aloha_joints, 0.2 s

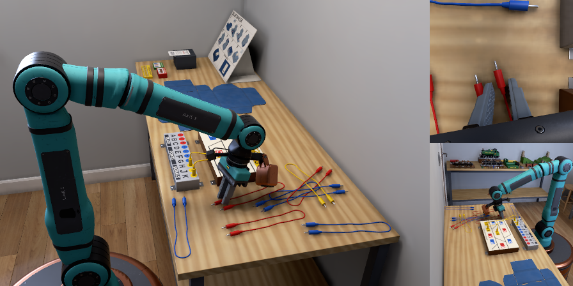R joints 10 -6 122 -3 82 -9, 481 -90 820, -32 0 -95, 1 100 0, 22. Camera 20 -981 1604, 37 78 -51, 90 -43 1
[0.181, -0.097, 2.129, -0.058, 1.433, -0.155, 0.20]

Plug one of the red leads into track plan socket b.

[0.181, -0.097, 2.138, -0.059, 1.422, -0.154, 0.20]
